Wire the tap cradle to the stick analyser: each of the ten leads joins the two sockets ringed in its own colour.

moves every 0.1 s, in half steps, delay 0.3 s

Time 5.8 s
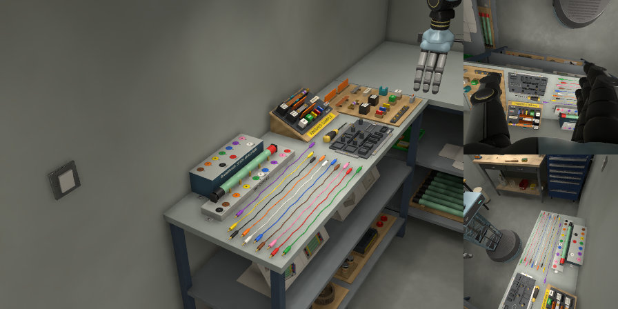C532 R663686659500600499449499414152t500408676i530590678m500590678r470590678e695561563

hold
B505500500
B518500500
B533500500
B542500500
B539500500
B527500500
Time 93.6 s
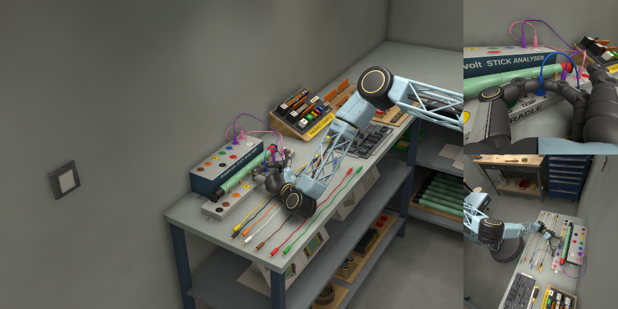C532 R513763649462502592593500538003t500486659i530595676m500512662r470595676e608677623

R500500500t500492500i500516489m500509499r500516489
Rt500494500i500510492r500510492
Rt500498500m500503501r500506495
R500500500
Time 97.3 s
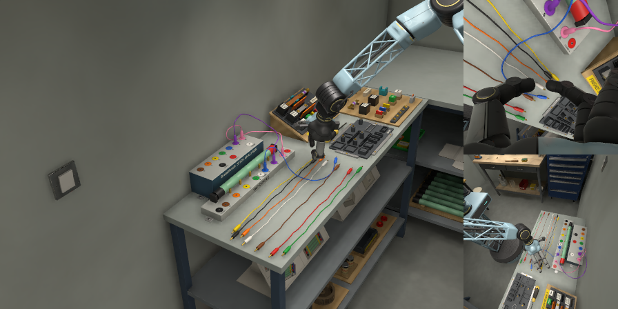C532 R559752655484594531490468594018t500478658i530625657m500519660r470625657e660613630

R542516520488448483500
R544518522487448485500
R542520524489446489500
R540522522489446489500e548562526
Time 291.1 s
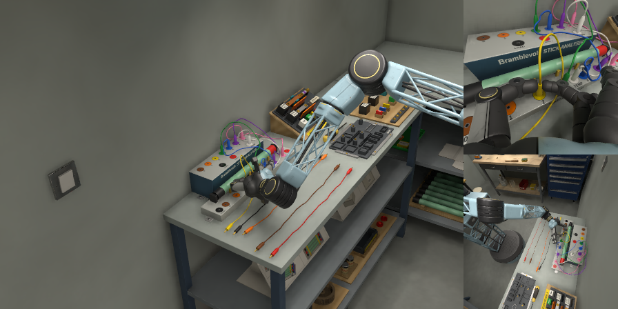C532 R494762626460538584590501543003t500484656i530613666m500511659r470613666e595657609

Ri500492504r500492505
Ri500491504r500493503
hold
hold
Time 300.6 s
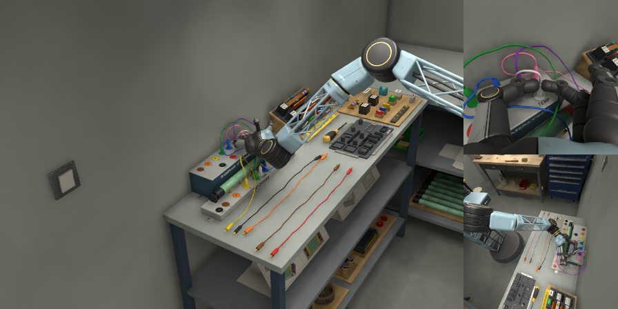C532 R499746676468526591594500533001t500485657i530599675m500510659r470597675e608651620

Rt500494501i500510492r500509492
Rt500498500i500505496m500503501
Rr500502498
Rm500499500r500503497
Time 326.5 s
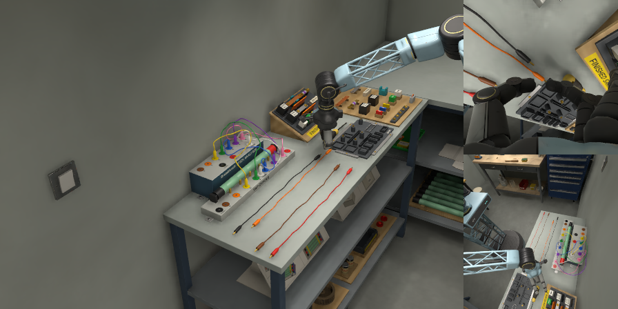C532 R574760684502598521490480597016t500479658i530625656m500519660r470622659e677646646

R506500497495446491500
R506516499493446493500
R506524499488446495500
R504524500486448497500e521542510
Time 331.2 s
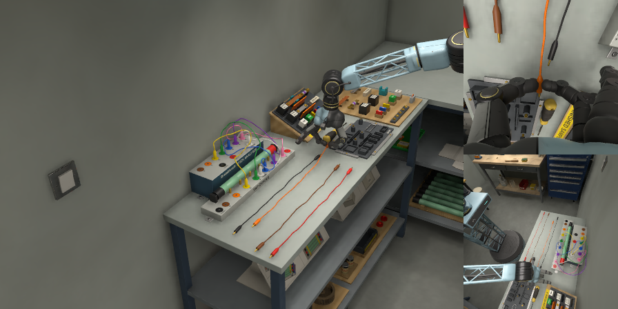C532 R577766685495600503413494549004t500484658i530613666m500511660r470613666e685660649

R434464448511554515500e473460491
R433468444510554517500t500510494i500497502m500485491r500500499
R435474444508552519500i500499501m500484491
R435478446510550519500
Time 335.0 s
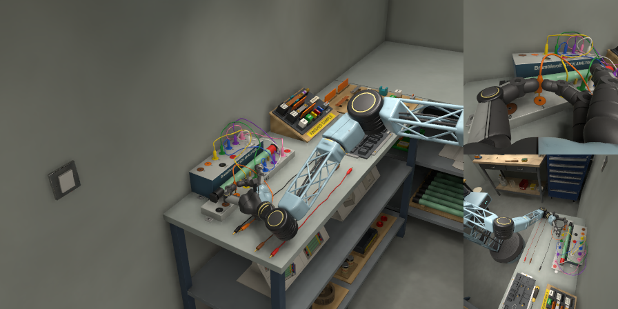C532 R485757611448503585585500552003t500485659i530603672m500511661r470604672e598693613

Ri500508493r500508493
hold
hold
R502504500
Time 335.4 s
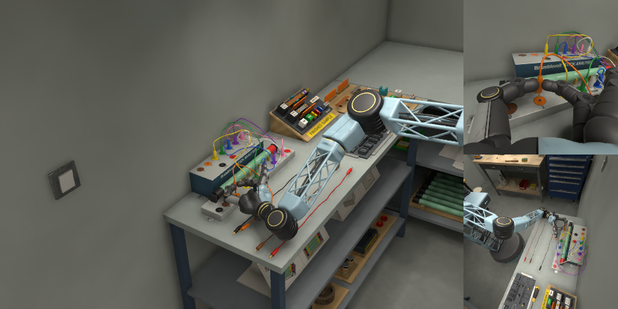C532 R485757611448503585585500552003t500485659i530622659m500511661r470622659e598693613

R504510502
R504512502
R502510502
R500510500
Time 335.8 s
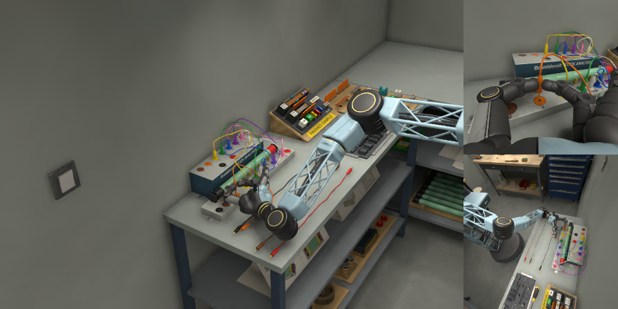C532 R485757611448503585585500552003t500485659i530626656m500511661r470626655e598693613

R500510500
R500508500
R500504500
R500504500
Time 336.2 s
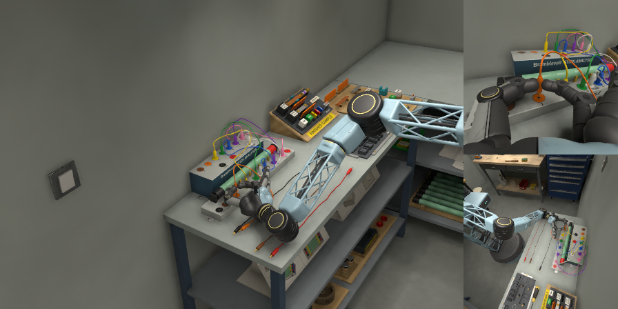C532 R485759612448503585585500552003t500485659i530626656m500511661r470626655e598694612

hold
hold
hold
R500506500
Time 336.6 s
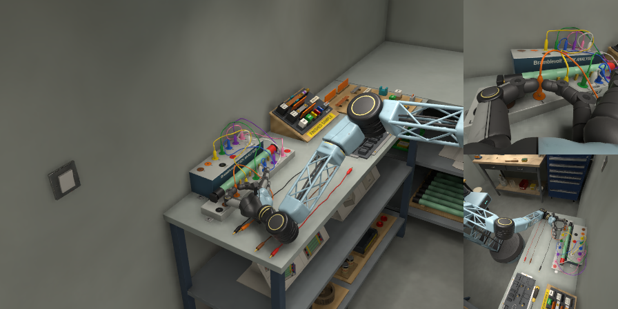C532 R485761612448503585585500552003t500485659i530626656m500511661r470626655e598695612

R500512500
R500522500
R500526500
R500526500
R500522500
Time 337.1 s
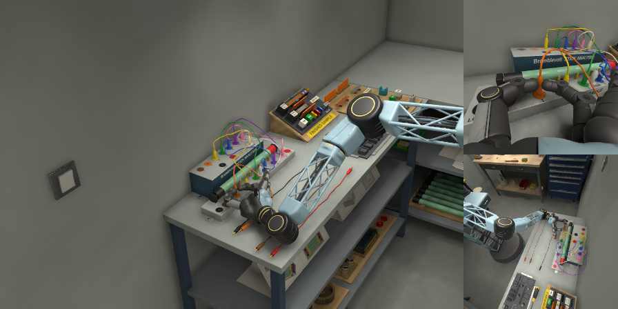C532 R485762612448503585585500552003t500485659i530626656m500511661r470626655e598696612

R500520500
hold
hold
R500516500
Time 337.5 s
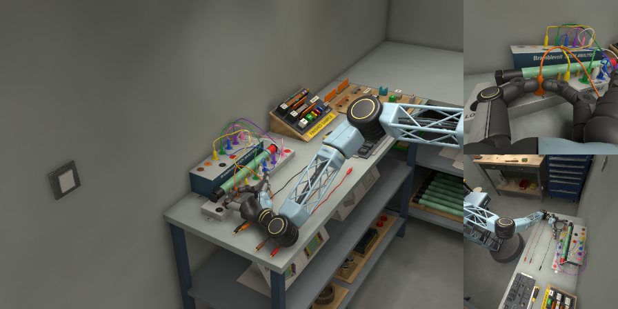C532 R485764612448502585585500552003t500485659i530626656m500511661r470626655e597697611

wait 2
R500506500
R500498500
R500496500
hold
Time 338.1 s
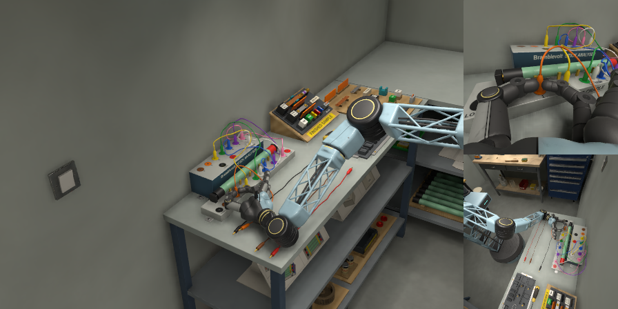C532 R485764612448502585585501552003t500485659i530626656m500511661r470626655e597698611

hold
Rt500499499i500499501m500503499r500499502
R500498500t500495499m500508499
Rt500492499m500511499
Rm500508500
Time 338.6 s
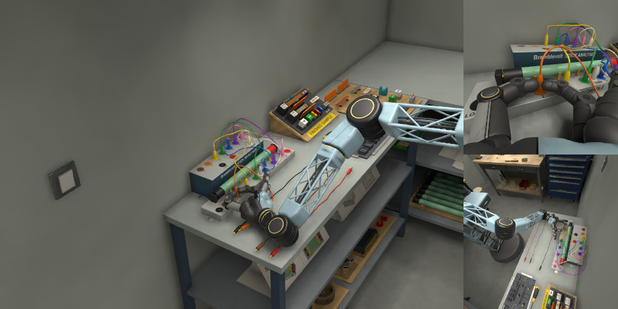C532 R485764612448503585585500552003t500485659i530626656m500511661r470626655e597697611

Rt500497500m500502501
hold
R500502500t500501500
Rm500499500
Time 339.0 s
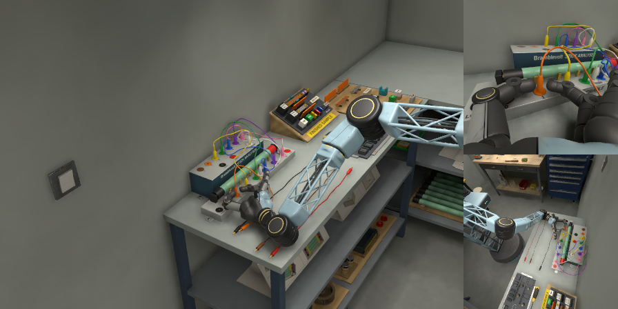C532 R485764612448503585585500552019t500478658i530625656m500521659r470624658e597697611

R500502500
R502502498
R505500494
R509500487e502510500
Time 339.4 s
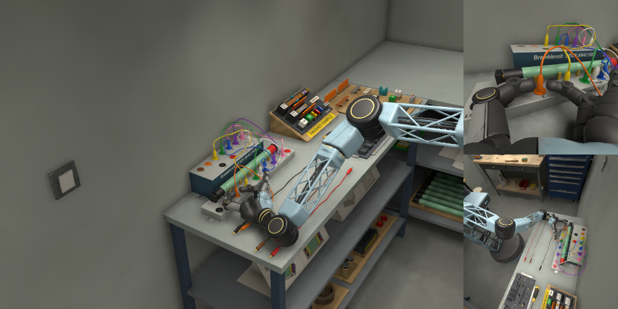C532 R485764612448503585585500552017t500479657i530625656m500519660r470624658e597697611

R514492479
R519482472
R517468471494500499500
R514466473482502496500
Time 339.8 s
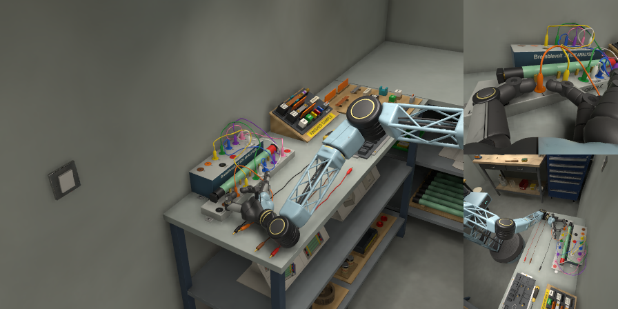C532 R487764610448503585585500552017t500479658i530625656m500519660r470624658e598698611

R510466479468502493500
R508466479455504490500
R508468477447506489500
R508472475445508491500
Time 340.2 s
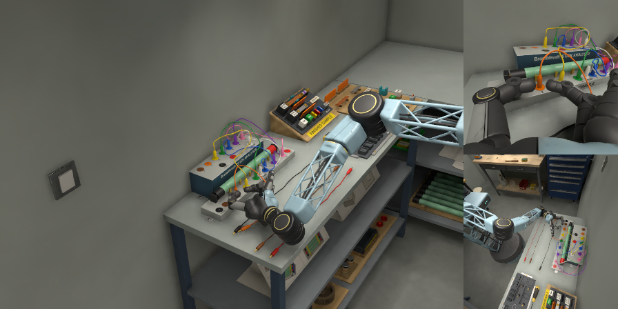C532 R490758604448511585586503552017t500479658i530625656m500519660r470624658e599695613

R509476473445510491500
R507478470446512493500
R505482468446516493500e517526510
R505488468446518493500e512536503
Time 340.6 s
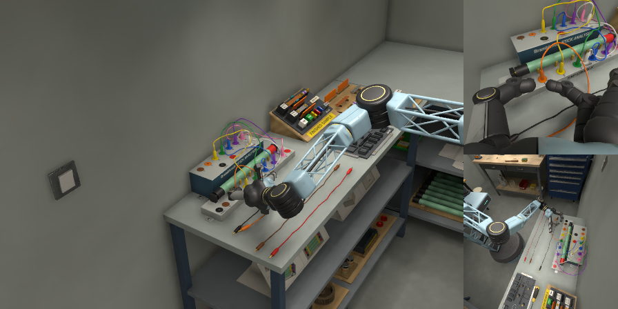C532 R492753599454544577588515544017t500479658i530625656m500519660r470624658e606691620

R505492468448522495500
R505494468450526495500
R503498466452528496500
R503502468454532494500e487512487
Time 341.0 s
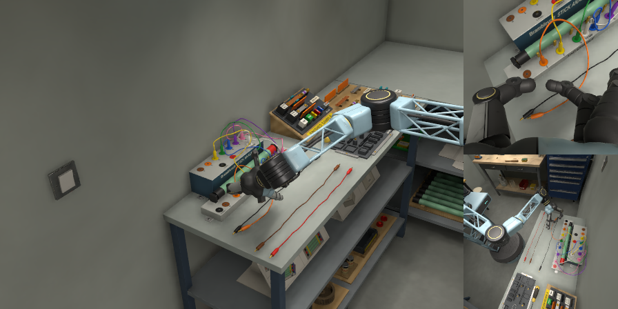C532 R493750592464572559593524526017t500479658i530625656m500519660r470624658e609696622

R503504470456534494500e485496489
R503504470458538494500e487482493
R503508468462540495500e487490491
R503510470465542493500e485486491
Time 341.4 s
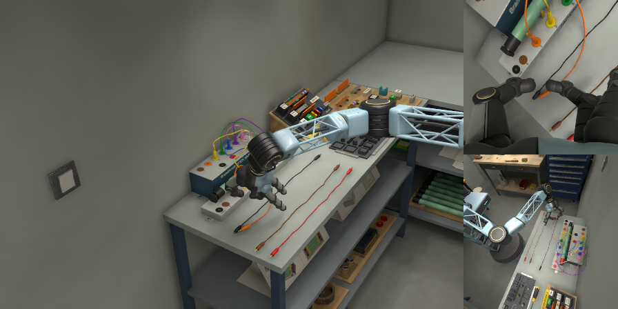C532 R494750585478590538597525497017t500479658i530625656m500519660r470624658e608702619

R503516470467544493500e487492491
R502518474471546491500
R502522474475548492500e489512487
R500526476477550490500e489502489
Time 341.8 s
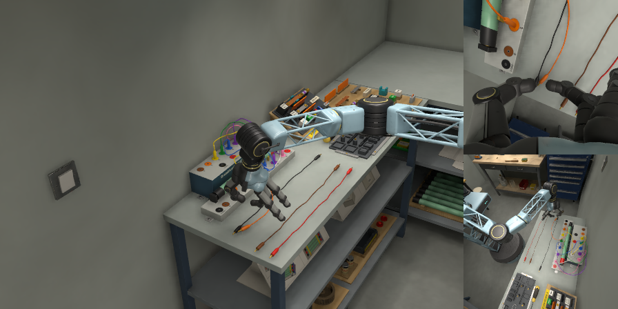C532 R495752578490598518592516464017t500479658i530625656m500519660r470624658e605699617

R500526480481546490500e489504489
R501524486485536493500
R501524490490522495500
R501524494
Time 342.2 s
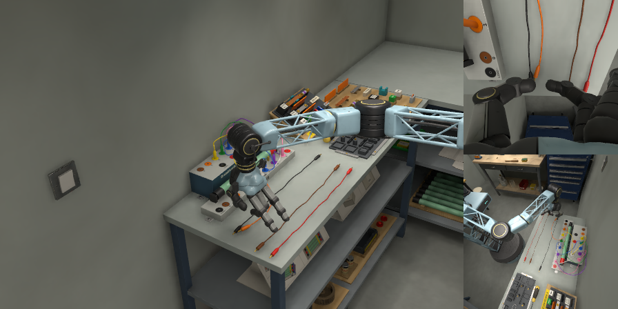C532 R495757572500600502574501433017t500479658i530625656m500519660r470624658e602700615

R500520496500502500500
hold
hold
hold
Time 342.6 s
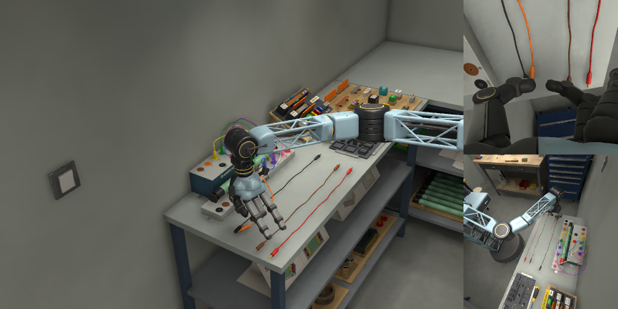C532 R496762570504600496564494423017t500479658i530625656m500519660r470624658e601703613

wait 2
R495500506500504500500
R491500511500506500500
R489500513500510500500
R491498511500510500500
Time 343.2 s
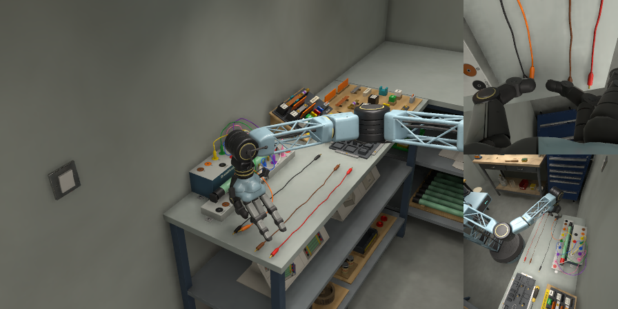C532 R496763570503600496564495423017t500479658i530625656m500519660r470624658e601703613

R493498507
R493500505500504500500
R496500504
hold
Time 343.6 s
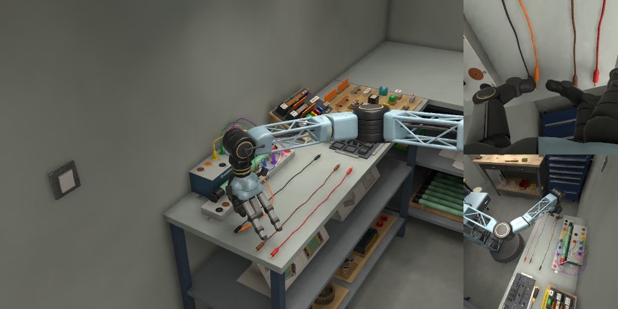C532 R494763572503600496559495419017t500479658i530625656m500519660r470624658e601703613

hold
R502500500
hold
hold
hold
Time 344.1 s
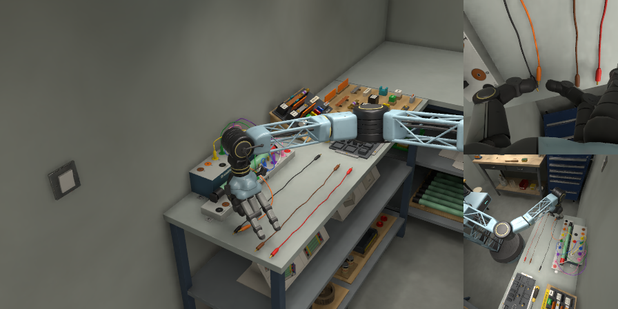C532 R493763573503600496558495419017t500479658i530625656m500519660r470624658e600703612

R502512500
R502528502
R504542502
R502544502e506528497
R502538500
R500528500
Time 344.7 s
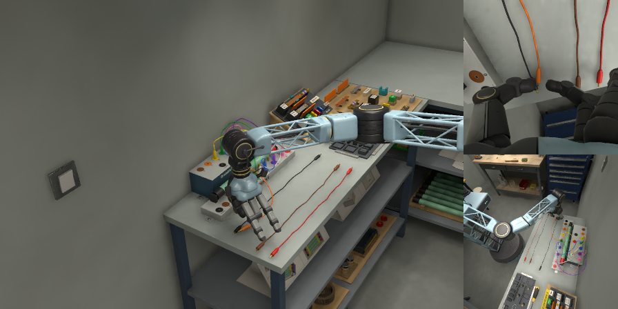C532 R493765573503600496558495419017t500479658i530625656m500519660r470624658e601704613

R500518500
R502510500
R500504500
hold
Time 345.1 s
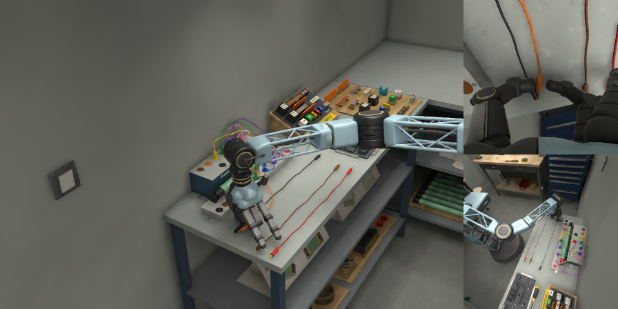C532 R493773573503600496558494419017t500479658i530625656m500519660r470624658e601708612

R500502500t500500501
hold
Rt500499501
hold
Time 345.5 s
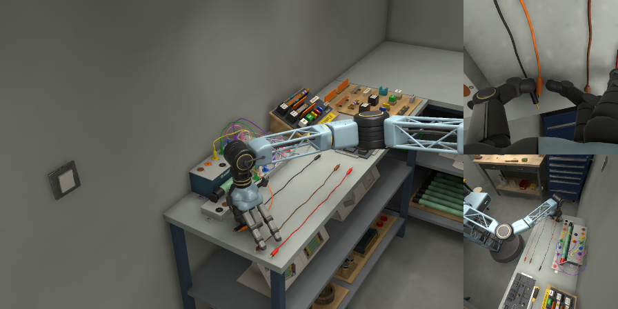C532 R493774573503600496558495419017t500479657i530625656m500519660r470624658e601709612

Rt500499501
hold
Rt500502501m500497500
R500498500t500504501m500495500
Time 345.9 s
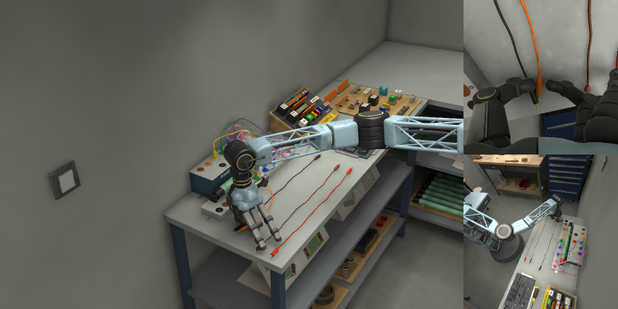C532 R493774573503600496558495419017t500479657i530625656m500519660r470624658e602709612

R500494500t500504500m500495500
Rt500504500m500495500
Rt500504500m500495500
Rt500504500m500495500
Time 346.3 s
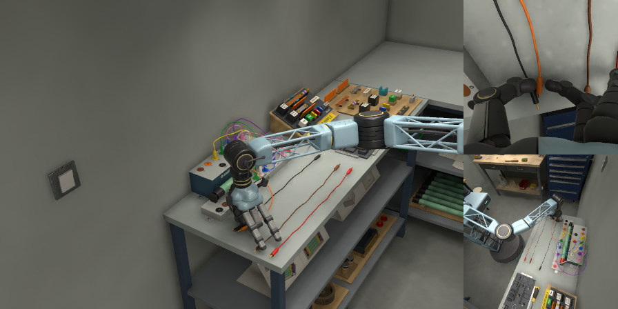C532 R493774574503600496558495419013t500481658i530625656m500517660r470624658e601709612

Rt500501500m500499500
Rt500506496i500497503m500489494r500499500
R502498500t500513492i500495505m500479486r500496503
R502488500t500518487i500493506m500471478r500493506
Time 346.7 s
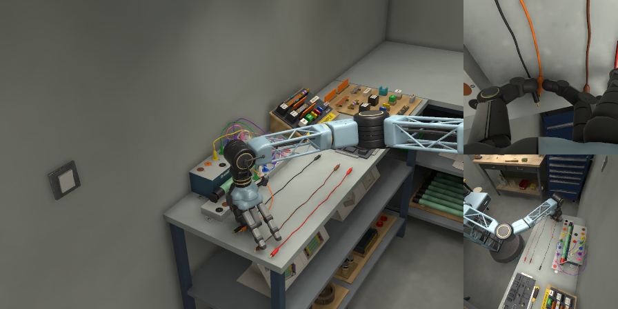C532 R493773573503600496558495419004t500484658i530625656m500512661r470624658e601708612

R500474500t500519487i500492506m500470478r500494505
R500458500i500492506r500495504
R500458500i500492506r500495504
R500472500i500492505m500471479r500495503
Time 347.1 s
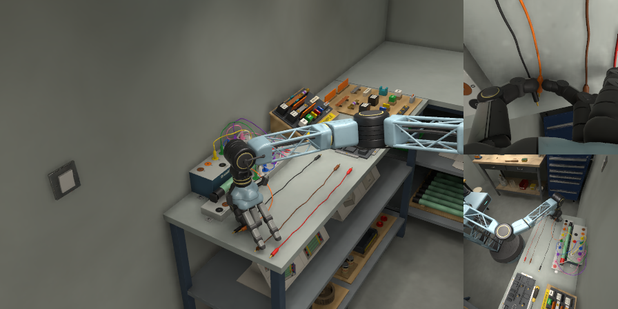C532 R494773573503600496558495419003t500484659i530621661m500512661r470616664e602708612

Ri500492505
Rt500520485i500492505r500499500
Ri500492505
R504490504504498502500i500492504
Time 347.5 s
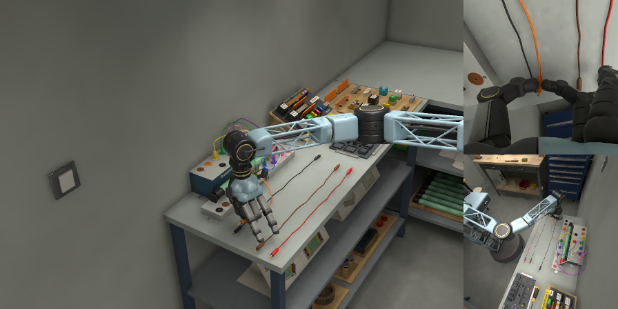C532 R494765573503600496558495419003t500484660i530610668m500511660r470609670e601704613

R510466517509496507500e516486520
R521440536517492514500e535470539
R536422564526486518500i500496501e553456557
R545416580532482521500e572446569
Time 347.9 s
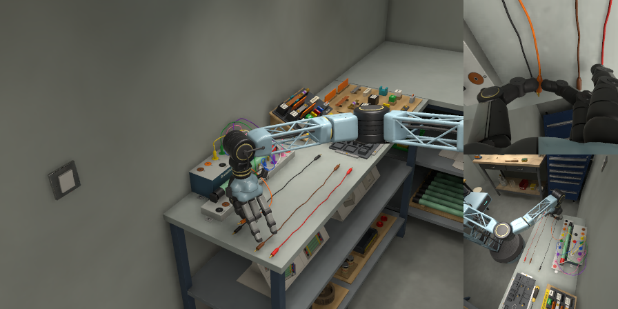C532 R494765574503600496558495419003t500484660i530600674m500511660r470602674e601703613

R550418591536480523500e580444570
R549424597538478522500e586444566
R549428599539476518500e587440560
R545430601539476516500e589442554
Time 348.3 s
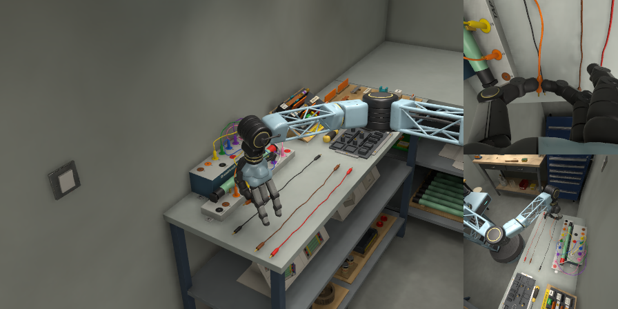C532 R500751585490599513564516425003t500484660i530595676m500511660r470602674e611696624

R545432601541476514500e586442546
R543434602541476512500e587440540
R539434606541476508500e589442536
R536436608542478506500
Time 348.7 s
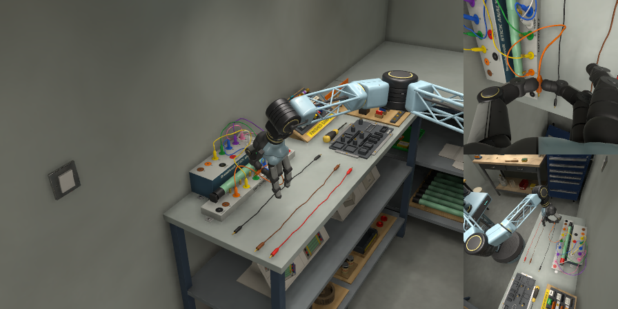C532 R509735606472589536571544445003t500484660i530594676m500510660r470602674e630684636

R532436609542478504500
R526440611542478500500e585444520
R518438614544478498500e573448513
R504442615545478496500e560454507
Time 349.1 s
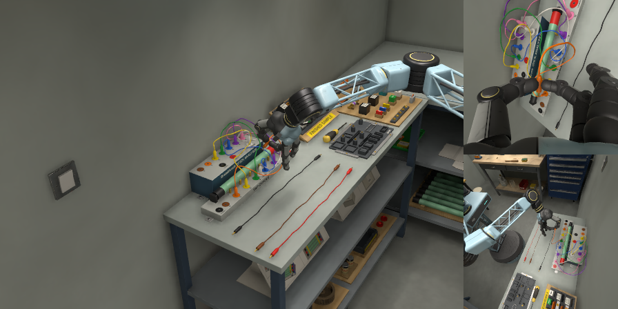C532 R517721628459573554574561473003t500484660i530594676m500510660r470602674e648672644

R484446613545480494500
R453462598543480492500
R414486566543482490500
R387512528545484486500e402504477
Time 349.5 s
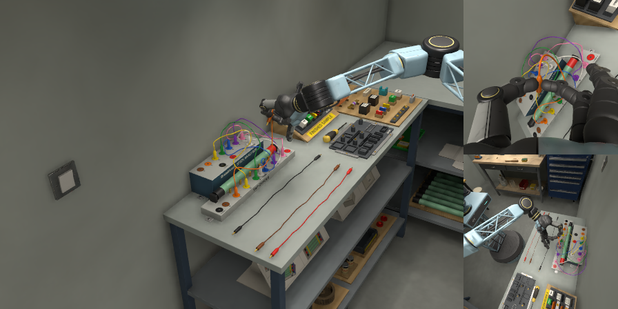C532 R520709651450555566577564505003t500484660i530594676m500510660r470602674e662661647

R376536491546484484500
R379552465544486484500
R386560449544488484500
R391566440544490480500
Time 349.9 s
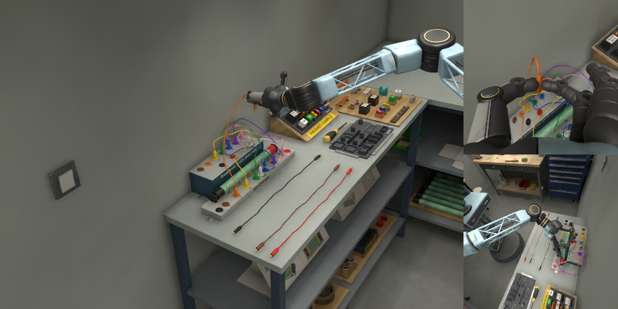C532 R505705666444538574579552533003t500484660i530594676m500510660r470602674e654656644

R398572434542490478500e373542436
R404576433542492478500e380554431
R410584432540494476500
R421584437536494477500
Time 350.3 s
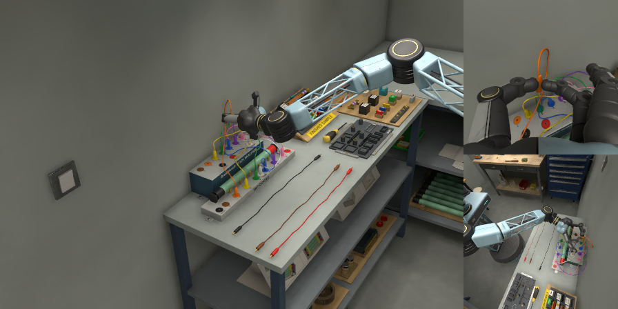C532 R482716659441522578580527553003t500484660i530594676m500510660r470602674e628661635

R441574446530496481500
R463560465519498488500
R480542478
R491526487
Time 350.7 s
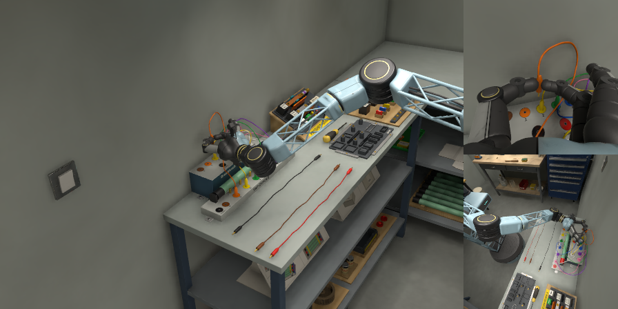C532 R464731646440509579579497561003t500484660i530594676m500510660r470602674e605671620

R499510494500500500500
R500504498
hold
hold
